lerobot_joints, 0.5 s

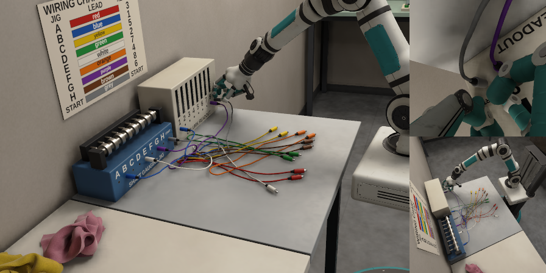R joints 16 25 102 46 19 -60, 738 -133 63, 66 5 -75, 75 6 66, 35, tips 0 28 100, 26 -8 108, 14 20 146, -15 20 146, -26 -9 108. Torso joints 544. Camera -70 1227 666, 50 -75 -43, -85 -52 -8
{"j1.pos": 16.0, "j2.pos": 25.0, "j3.pos": 101.9, "j4.pos": 45.7, "j5.pos": 18.9, "j6.pos": -59.7, "grip.pos": 22, "thumb_x.pos": 0.0, "thumb_y.pos": 27.9, "thumb_z.pos": 99.9, "index_x.pos": 25.5, "index_y.pos": -7.9, "index_z.pos": 108.2, "middle_x.pos": 14.5, "middle_y.pos": 19.8, "middle_z.pos": 146.5, "ring_x.pos": -14.6, "ring_y.pos": 19.9, "ring_z.pos": 146.5, "little_x.pos": -26.2, "little_y.pos": -8.7, "little_z.pos": 108.3, "t1.pos": 543.7}

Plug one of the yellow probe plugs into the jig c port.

{"j1.pos": 11.1, "j2.pos": 19.0, "j3.pos": 103.3, "j4.pos": 3.2, "j5.pos": 24.9, "j6.pos": -4.6, "grip.pos": 22, "thumb_x.pos": 0.0, "thumb_y.pos": 27.9, "thumb_z.pos": 99.9, "index_x.pos": 25.7, "index_y.pos": -7.9, "index_z.pos": 108.3, "middle_x.pos": 14.3, "middle_y.pos": 19.8, "middle_z.pos": 146.5, "ring_x.pos": -14.5, "ring_y.pos": 19.9, "ring_z.pos": 146.5, "little_x.pos": -26.0, "little_y.pos": -8.6, "little_z.pos": 108.8, "t1.pos": 543.7}
